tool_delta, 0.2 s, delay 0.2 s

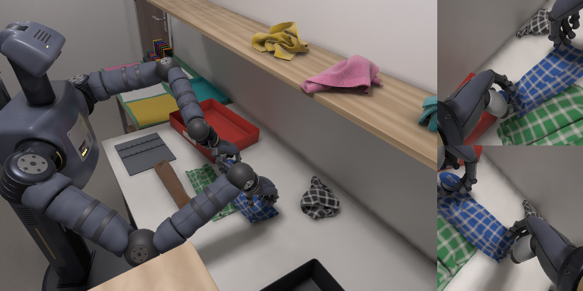R 135 721 615, 0 100 0, 75 0 66, 28, tips 15 25 125, 21 68 125, 4 68 125, -13 69 121, -28 71 109. L 45 719 770, 0 100 0, -92 0 -39, 27, tips 15 -26 124, 24 -68 125, 7 -68 125, -10 -40 66, -22 -39 60. Base. Camera 1588, 1 62 78, 100 -1 0

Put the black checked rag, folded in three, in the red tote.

R500500490500500500499t500500500i500500500m500501500r501500501l500500500 L500501491500500500501t500500500i500500500m500500500r500500499l500500500 B500500500
